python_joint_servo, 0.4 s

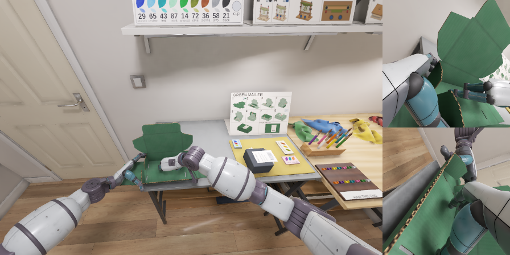R joints 41 28 -56 106 38 -49 -45, 604 77 817, 54 4 -84, -3 100 3, 79, tips 19 -11 151, 22 124 154, 9 54 93. L joints 17 53 -34 97 138 -23 -21, 568 197 832, 0 -94 -35, -100 1 -1, 119, tips 21 44 130, 30 -160 130, 6 -159 132. Torso joints 539. Base. Camera 146 -7 1524, 74 -6 -67, -8 -100 0
right.servo_j([0.724, 0.482, -0.975, 1.852, 0.668, -0.859, -0.786])
right.gripper.move(0.079)
right.move_thumb(0.019, -0.011, 0.151)
right.move_index(0.022, 0.124, 0.154)
right.move_middle(0.009, 0.054, 0.093)
left.servo_j([0.298, 0.917, -0.592, 1.699, 2.412, -0.403, -0.375])
left.gripper.move(0.119)
left.move_thumb(0.021, 0.044, 0.130)
left.move_index(0.030, -0.160, 0.130)
left.move_middle(0.006, -0.159, 0.132)
torso.move(0.539)
base.move(0.000, 0.000, 0.000)

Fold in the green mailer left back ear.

right.servo_j([0.727, 0.472, -0.983, 1.830, 0.652, -0.875, -0.783])
right.gripper.move(0.064)
right.move_thumb(0.026, -0.009, 0.152)
right.move_index(0.028, 0.112, 0.157)
left.servo_j([0.332, 0.939, -0.623, 1.703, 2.403, -0.379, -0.322])
left.move_thumb(0.022, 0.035, 0.137)
left.move_index(0.030, -0.153, 0.135)
left.move_middle(0.006, -0.156, 0.134)
torso.move(0.538)
